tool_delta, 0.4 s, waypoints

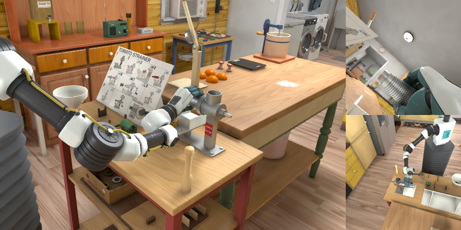R 101 455 1082, 68 39 62, 20 -91 35, 30, tips 17 25 123, 21 69 125, 4 70 126, -12 73 122, -28 76 110. Base. Camera 620, 2 43 90, 100 -4 0

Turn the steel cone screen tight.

R500501497497498500486t501522494i500487497m500493498r500496499l500499500 B499501500
